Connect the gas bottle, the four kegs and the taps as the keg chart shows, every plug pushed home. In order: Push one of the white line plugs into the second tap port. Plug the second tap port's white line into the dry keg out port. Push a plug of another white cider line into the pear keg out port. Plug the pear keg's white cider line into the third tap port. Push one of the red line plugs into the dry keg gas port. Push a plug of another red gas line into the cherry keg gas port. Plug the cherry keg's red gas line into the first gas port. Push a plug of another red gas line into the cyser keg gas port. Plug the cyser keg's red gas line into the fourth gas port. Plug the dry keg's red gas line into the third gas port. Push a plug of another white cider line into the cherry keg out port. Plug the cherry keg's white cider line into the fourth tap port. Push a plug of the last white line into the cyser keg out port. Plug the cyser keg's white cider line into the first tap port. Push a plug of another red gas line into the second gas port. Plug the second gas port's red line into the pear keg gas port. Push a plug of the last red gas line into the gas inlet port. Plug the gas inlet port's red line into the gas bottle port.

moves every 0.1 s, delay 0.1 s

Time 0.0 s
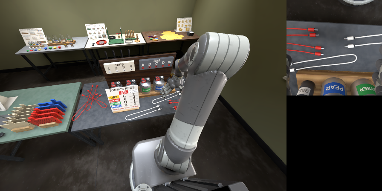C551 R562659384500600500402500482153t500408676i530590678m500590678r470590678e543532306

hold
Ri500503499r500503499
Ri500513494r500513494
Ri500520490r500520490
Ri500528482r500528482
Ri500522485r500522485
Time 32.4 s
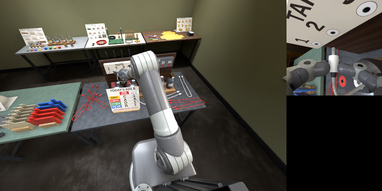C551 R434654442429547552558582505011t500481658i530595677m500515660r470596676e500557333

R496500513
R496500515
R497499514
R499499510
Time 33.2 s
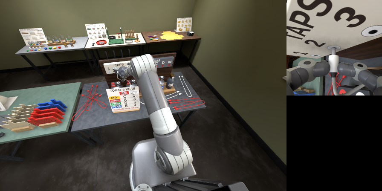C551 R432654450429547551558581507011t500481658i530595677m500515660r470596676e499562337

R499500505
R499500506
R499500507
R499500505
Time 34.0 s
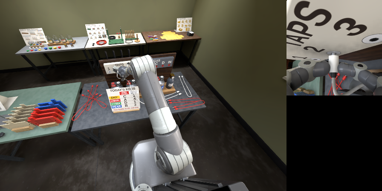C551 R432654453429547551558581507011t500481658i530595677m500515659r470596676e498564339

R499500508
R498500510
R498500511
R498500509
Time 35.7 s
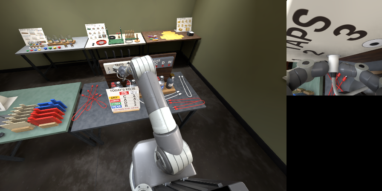C551 R432654453429547552558581506021t500477658i530615665m500520659r470614665e498565338

R503496500t500497500m500503501r500513489
R505493500t500500499r500503497
R507487497499502501500r500498502
R510483495497504501500
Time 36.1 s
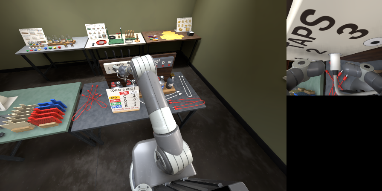C551 R432653453428547552558581506030t500473658i530625657m500525660r470627654e499563338

R509480495495506502500r500499501
R506480496494507503500
R505480497495507503500
R505479496495507503500
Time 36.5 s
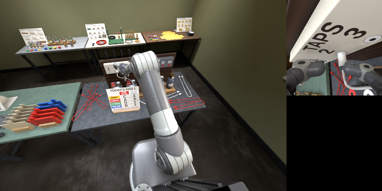C551 R436644451432548555554584494029t500473657i530625657m500525660r470625657e501555332

R506472496493510504500
R507467495491513505500
R509463494490517506500
R511462493489520506500r500499501
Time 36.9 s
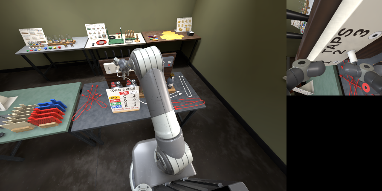C551 R439633449437549560547586479029t500473657i530625657m500525660r470625656e502549325

R512468492489521507500
R514478491491520507500
R515486491492519507500
R521494488490522510500
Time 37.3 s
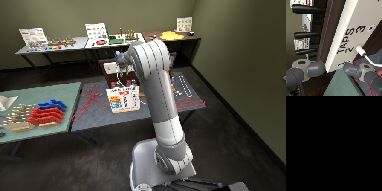C551 R445619446451553569527585454029t500473657i530625657m500525660r470624657e504540313

R530501485488526513500
R538509483488526516500
R545516484488524517500
R552520486488522516500
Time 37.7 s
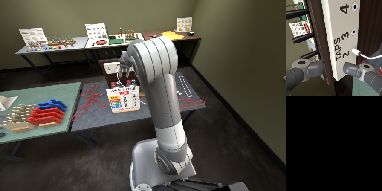C551 R457619440466556575491578438029t500473657i530625657m500525660r470624657e506534304

R554520488489518514500
R551519489491514511500
R547516492493512507500
R541513493494509504500
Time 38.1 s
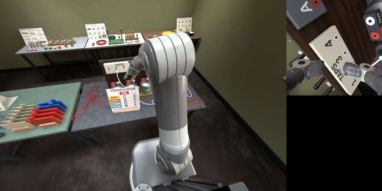C551 R480627434474561574456561434029t500473657i530625657m500525660r470624657e513531301

R536510494495507503500
R534509494497506501500
R533508495498504499500
R531505495498503498500
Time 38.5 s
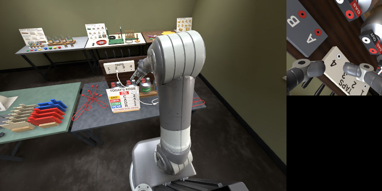C551 R497631431480565573445554436029t500473657i530625657m500525660r470624657e517530300

R529504495498503498500
R525502495498503499500
R520500496499502499500
R512500497
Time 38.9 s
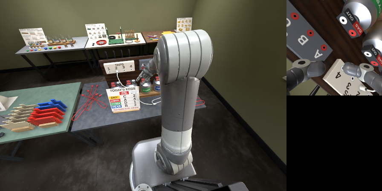C551 R510633429484568572444554437029t500473657i530625657m500525660r470624657e519529299

hold
hold
hold
R501494494
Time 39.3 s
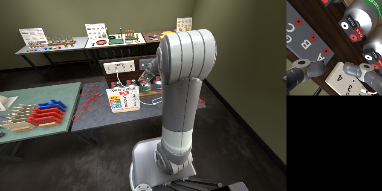C551 R513633428485568572444554437029t500473657i530625657m500525660r470624657e520529298

R503487486
R505480479
R505478476499500499500
R505478477
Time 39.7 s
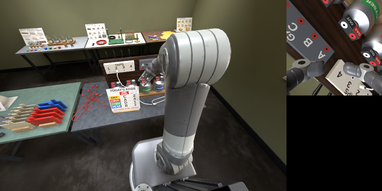C551 R514628423485568572444554438029t500473657i530625657m500525660r470624657e522527291

R505480479500501500500
R504484483500501501500
R503488487
R503491491
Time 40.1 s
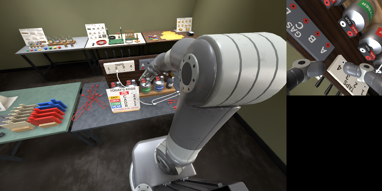C551 R516619414486568572443554438029t500473657i530625657m500525660r470624657e528524278

R502494494
R501497497
hold
hold
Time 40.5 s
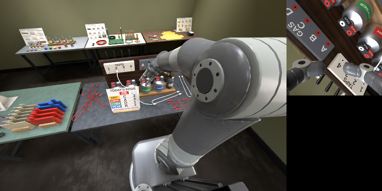C551 R517616411485568572443554438029t500473657i530625657m500525660r470624657e532523274

hold
B501500500
B509500500
B524500500
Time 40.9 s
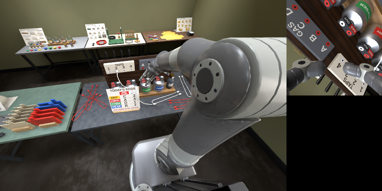C551 R516616411486568572443554438029t500473657i530625657m500525660r470624657e532523274

B539500500
B546500500
B544500500
B535500500
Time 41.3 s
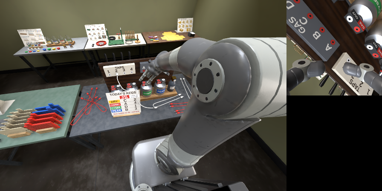C551 R517616410486568572443554438029t500473657i530625657m500525660r470624657e531523275

B521500500
hold
hold
hold
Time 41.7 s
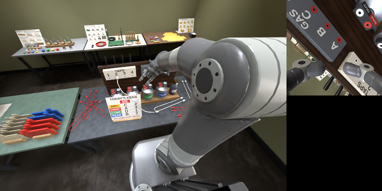C551 R517616411486568572443554438029t500473657i530625657m500525660r470624657e532523273

hold
hold
hold
hold
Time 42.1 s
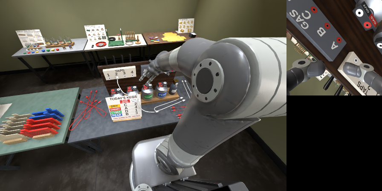C551 R517616411486568572443554438029t500473657i530625657m500525660r470624657e532523273

hold
R502506498
R505512494
R509517492499500499500
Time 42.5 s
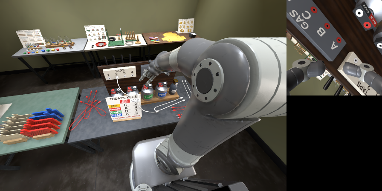C551 R517618410486568572443554438029t500473657i530625657m500525660r470624657e532523274

R513523490498499498500
R519534486495496494500
R525544483492493489500
R526548483489491485500
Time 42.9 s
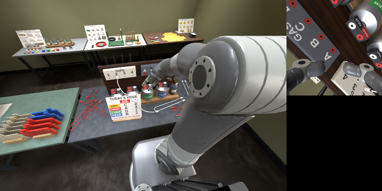C551 R523628405487572569447554434029t500473657i530625657m500525660r470624657e530524276

R524551483488490483500
R517553484487488482500
R511555484486487480500
R504554482485488479500
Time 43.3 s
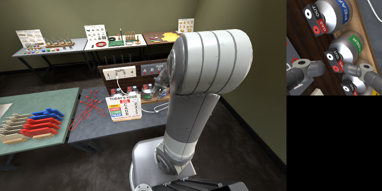C551 R533653396498586551476549416029t500473657i530625657m500525660r470624657e518527292

R497552480485488479500
R493549476486488479500
R490546472486489479500
R488544467486490480500
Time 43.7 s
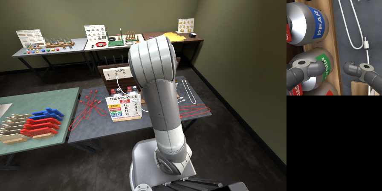C551 R532676386518593532507532405029t500473657i530625657m500525660r470624657e492539304

R487544463487490482500
R489544462489491484500
R492544464490492485500
R495542470491493487500e450552495
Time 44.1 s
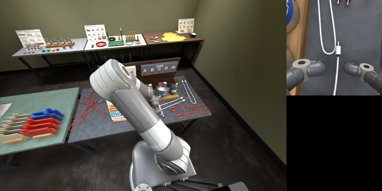C551 R528693372536591521525512404029t500473657i530625657m500525660r470624657e472553304

R500539478493494490500e462548499
R503531488495496494500
R505522496
R504512499
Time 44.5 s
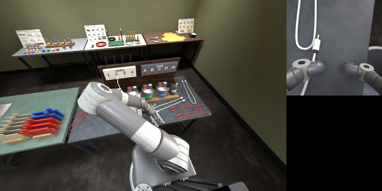C551 R528710362549586515534497406029t500473657i530625657m500525660r470624657e455573304

hold
hold
hold
hold
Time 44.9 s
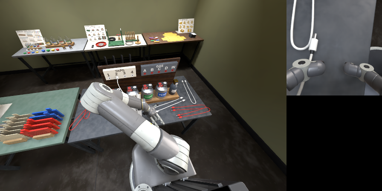C551 R529713362549586514534496406029t500473657i530625657m500525660r470624657e455575307

R502490514509504502500
R504480528518508504500
R506478532520509505500
R506481532521510505500
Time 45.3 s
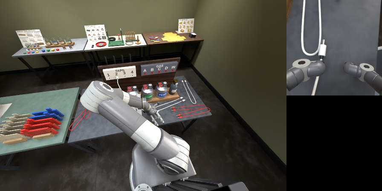C551 R530709368548585523528510405029t500473657i530625657m500525660r470624657e457572306

R505483533521510505500
R505484532521509504500
R505486532521509504500
R504488532521509504500e505502511
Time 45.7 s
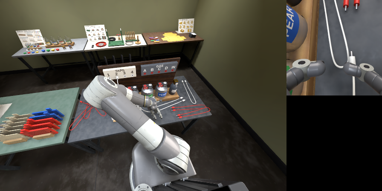C551 R532701383547578542512541410029t500473657i530625657m500525660r470624657e460568309

R504490532521509505500e503507512
R504494530520508504500e502510514
R502504519513505502500e501513514
R501514506e499513512
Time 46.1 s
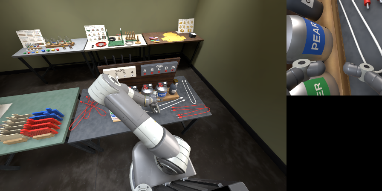C551 R535696398549564558496569428029t500473657i530625657m500525660r470624657e462572315

R499514500e499510509
R500510499e500507506
R500506499e501503503
R500503497e501500501
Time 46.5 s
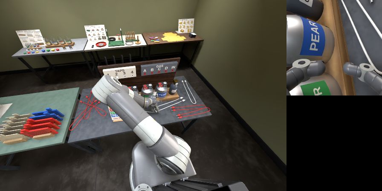C551 R535701399550563559495570429029t500473657i530625657m500525660r470624657e462576318

R502500489e502495499
R504500480r500501499e503493498
R505500477e502493497
R505499479e502493496
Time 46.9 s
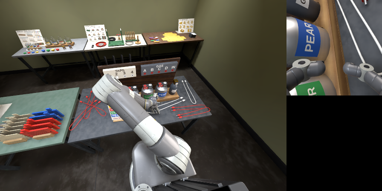C551 R535702394549564559495570429029t500473657i530625657m500525660r470624657e463574318

R503491489e502489492
R500484497498500500500e502485488
R497489492491497499500e501484486
R495501482483494497500
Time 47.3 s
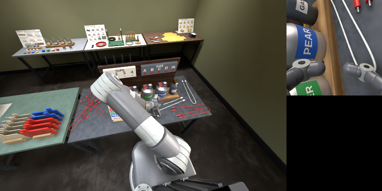C551 R536698388549564559496569428029t500473657i530625657m500525660r470625657e464569314

R494508478480493496500
R493510477479493497500
R493512477479494497500
R494514477479494496500
